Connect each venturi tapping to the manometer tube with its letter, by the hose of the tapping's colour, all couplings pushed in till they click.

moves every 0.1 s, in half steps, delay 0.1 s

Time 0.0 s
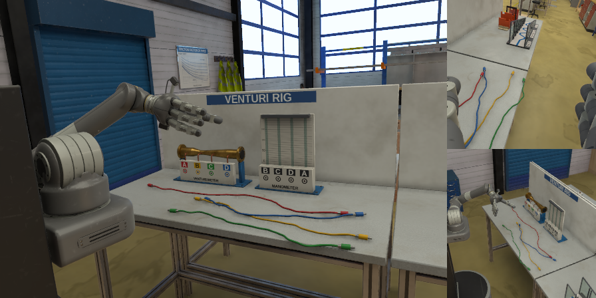C512 R484529512591529470472490405153t500408676i530590678m500590678r470590678e341560506

hold
B501500503
B503500512
B506500524
B510500535
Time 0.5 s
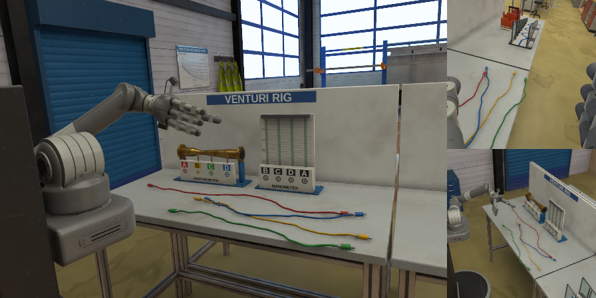C512 R482529516592529474475490404153t500408676i530590678m500590678r470590678e339560505

R499500502 B513500545
B515501555
B517501563
B518501568
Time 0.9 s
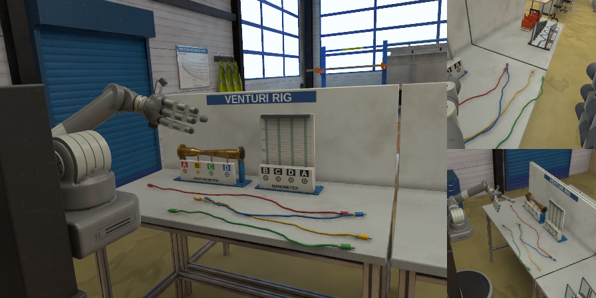C512 R470529533595529489491490401153t500408676i530590678m500590678r470590678e331560499

R499500502 B520501572
B521502576
B521502577
B520502575
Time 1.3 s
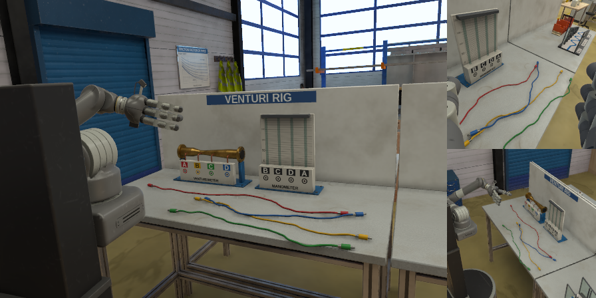C512 R449529555595529511514490402153t500408676i530590678m500590678r470590678e322560489

B520501571
B519501567
B517501562
R501500498 B514501554
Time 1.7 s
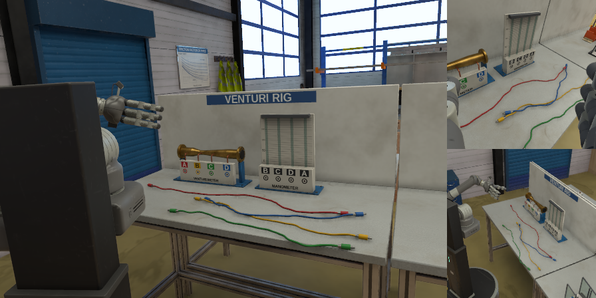C512 R426529569591529531535490407153t500408676i530590678m500590678r470590678e315560478

B512501544
R503500499 B510501534
B507501523
R503500499 B503500512
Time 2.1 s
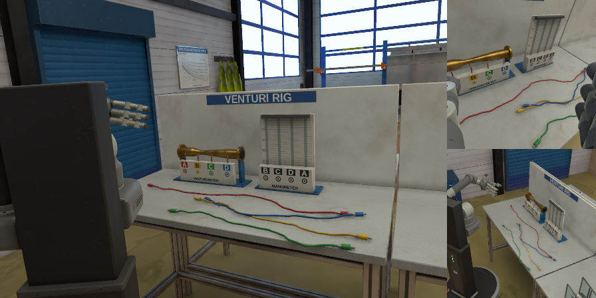C512 R413530575587529540545490411153t500408676i530590678m500590678r470590678e313560472

hold
R503500499
hold
hold
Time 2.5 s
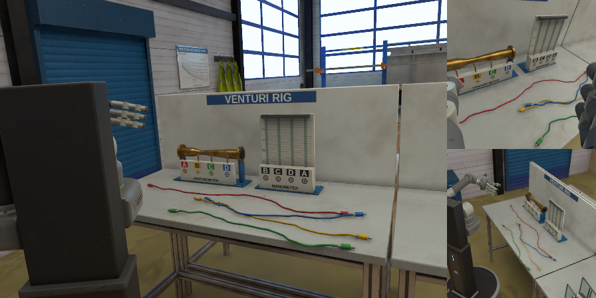C512 R413529575586529541545490411153t500408676i530590678m500590678r470590678e313560472

hold
Ri500503499r500503499
Ri500513494r500513494
Ri500521490r500521490
Ri500528482r500528482
Ri500521485r500521485
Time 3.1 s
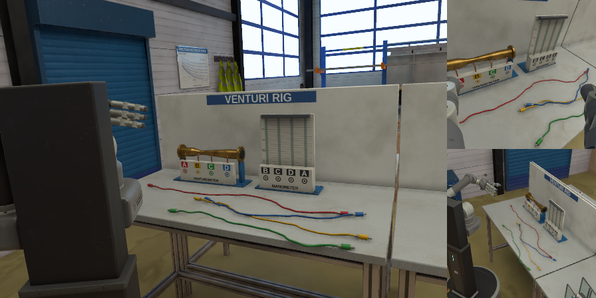C512 R413530575586529541545490411153t500408676i530611668m500590678r470611668e313560472

Ri500512490r500512490
hold
Ri500508494r500508494
Rt500501500i500507494m500499500r500507494
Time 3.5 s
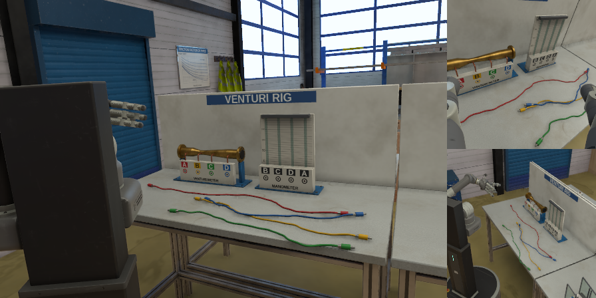C512 R413530575586529541545490411153t500407676i530619662m500590678r470619662e313560472

R515500496499502502500t500509500m500491500
R536502490499504504500t500512500m500488500
R561506485500508510500t500511500m500489500
R579510479499512512500t500509499m500490499
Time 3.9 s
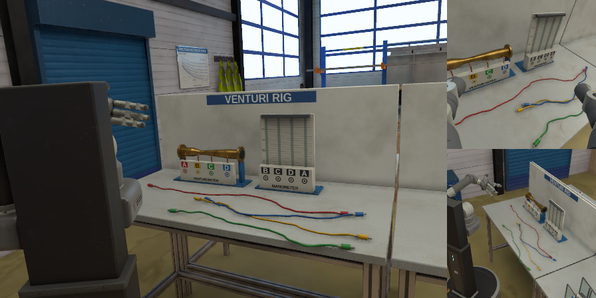C512 R420530573587532538543492410138t500418676i530624657m500579679r470624657e312556475

R594514474498512513500t500508499m500489499
R600516473499514516500t500507500m500489500
R601520472499514516500t500507500m500488500
R601522472498512513500t500507500m500488500
